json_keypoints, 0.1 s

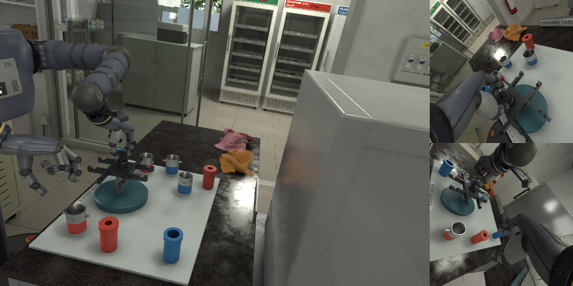R 525 -270 227, 34 6 -94, 53 81 24, 47, tips 15 16 124, 23 77 125, 6 77 125, -10 40 66, -21 40 59. L 527 -3 176, 0 0 -100, -25 -97 0, 24, tips 14 -28 124, 24 -66 125, 5 -66 125, -10 -43 56, -22 -42 51. Camera 935 -724 599, -16 90 -40, 97 23 13
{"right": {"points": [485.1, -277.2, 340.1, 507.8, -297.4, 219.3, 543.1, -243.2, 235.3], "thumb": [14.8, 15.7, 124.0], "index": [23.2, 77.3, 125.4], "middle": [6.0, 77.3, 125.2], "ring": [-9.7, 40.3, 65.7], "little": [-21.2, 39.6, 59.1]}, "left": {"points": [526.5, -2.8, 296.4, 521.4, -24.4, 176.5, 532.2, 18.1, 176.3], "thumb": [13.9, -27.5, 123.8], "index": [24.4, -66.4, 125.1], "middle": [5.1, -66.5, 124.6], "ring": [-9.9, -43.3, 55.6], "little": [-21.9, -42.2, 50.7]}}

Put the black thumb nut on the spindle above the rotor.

{"right": {"points": [485.0, -276.7, 340.3, 507.6, -296.9, 219.5, 543.0, -242.7, 235.4], "thumb": [14.4, 15.3, 124.0], "index": [23.1, 77.2, 125.4], "middle": [5.4, 77.3, 125.1], "ring": [-9.8, 40.3, 65.4], "little": [-21.8, 39.7, 59.1]}, "left": {"points": [526.1, -2.1, 293.6, 521.6, -16.4, 173.6, 530.0, 11.5, 173.5], "thumb": [19.1, -66.7, 104.9], "index": [20.6, -43.5, 116.2], "middle": [5.2, -47.7, 116.1], "ring": [-10.2, -42.7, 55.9], "little": [-21.5, -42.2, 50.6]}}
